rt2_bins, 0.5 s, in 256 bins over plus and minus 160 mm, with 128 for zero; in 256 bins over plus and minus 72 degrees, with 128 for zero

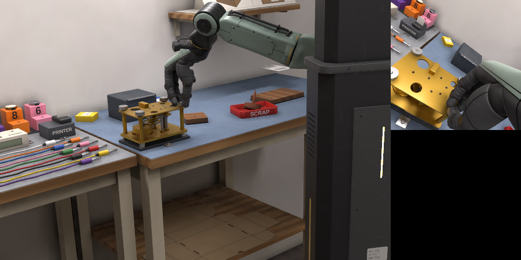R 339 345 112, 0 1 -100, 90 43 1, 11, tips 15 41 148, 31 68 149, 7 74 150, -13 52 67. Base. Camera -1268 537 510, 95 -14 -29, -15 -99 -4

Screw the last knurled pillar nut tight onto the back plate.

0 128 128 128 128 128 101 254 129 128 128 128 128 128 128 127 127 128 128 128 128 128 128
